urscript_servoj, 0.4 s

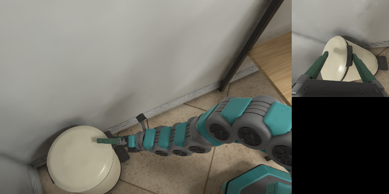R joints 7 15 10 30 -29 -14 -119, 764 -37 385, 87 16 -46, -35 -46 -82, 80. Torso joints 137. Camera 548 133 1258, 15 -40 -90, -94 -34 0
servoj([0.1195, 0.2565, 0.1697, 0.5232, -0.5118, -0.2515, -2.0730])
rq_move(0)
set_torso([0.137])

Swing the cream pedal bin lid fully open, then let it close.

servoj([0.1216, 0.2582, 0.1688, 0.5237, -0.5136, -0.2539, -2.0728])
